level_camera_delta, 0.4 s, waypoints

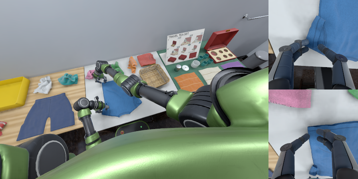R -317 789 467, 1 100 0, 96 -1 27, 18, tips 0 -18 145, 12 17 147, -12 17 147. L -263 785 186, 0 100 0, 96 0 27, 24, tips 0 21 145, 12 -20 147, -12 -20 146. Base. Camera 1616, 0 90 44, 100 0 0

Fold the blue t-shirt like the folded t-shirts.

R500513501t500500500i500500500m500500500 L500513500500500500501t500500500i500500500m500499501 B500500500
